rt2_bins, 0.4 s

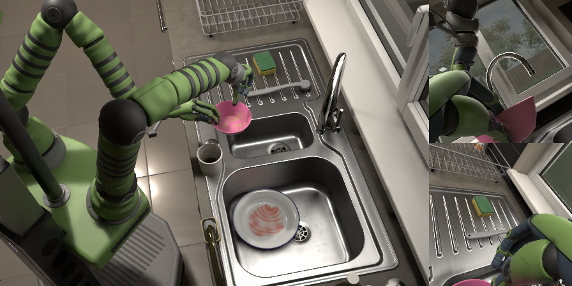R 509 -369 1114, -4 0 -100, 100 3 -4, 36, tips 15 15 147, 23 66 144, 6 66 144. L 420 -330 1054, 45 -68 -58, -33 48 -81, 0, tips 15 -33 146, 23 -48 143, 7 -48 144. Camera -336 -948 2301, 45 37 -81, 57 -82 -6

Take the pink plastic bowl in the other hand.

0 139 108 151 124 106 96 178 128 128 128 128 128 128 128 128 128 131 107 139 128 128 128 255 128 128 128 128 128 128 128 128 128
